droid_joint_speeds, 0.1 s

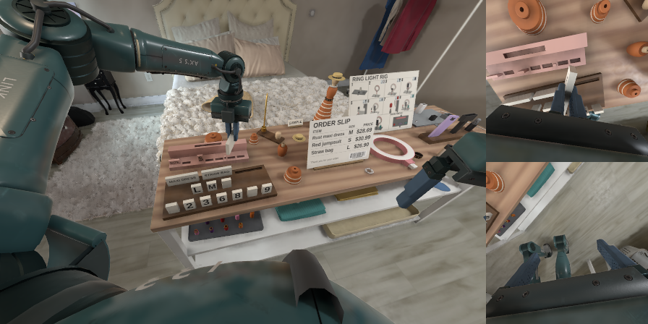R joints 122 64 -100 126 -67 97 -118, 338 -243 903, 0 0 -100, 0 -100 0, 110. L joints 114 29 -125 79 -64 73 44, 545 193 808, 1 0 -100, 6 -100 0, 10. Torso joints 211. Base. Head 17 44. Camera 108 24 1143, 69 21 -70, 29 -96 0

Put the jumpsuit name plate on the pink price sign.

[0.01, 0.00, 0.00, 0.00, 0.01, 0.01, 0.00, 0.00, -0.02, 0.21, 0.01, -0.11, -0.06, 0.10, 1.51, 1.00, -0.003, 0.000, 0.000, 0.00, 0.00, 0.00]
